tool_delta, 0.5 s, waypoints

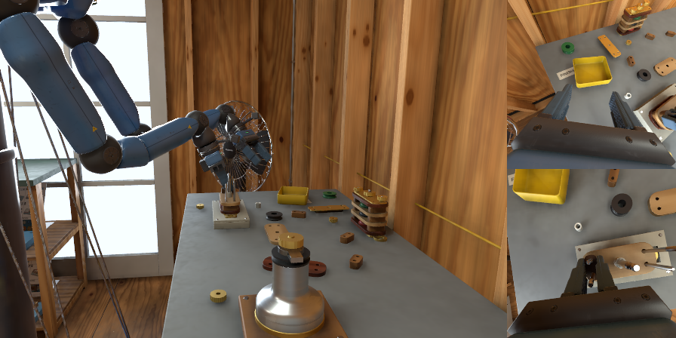R -78 289 1141, 42 91 5, 12 0 -99, 21. L 31 230 1320, 63 69 -35, -50 2 -86, 70. Base. Camera 1227, 0 20 98, 100 0 0

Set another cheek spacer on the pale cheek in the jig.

R501500498500500500515 L500500500 B500500500
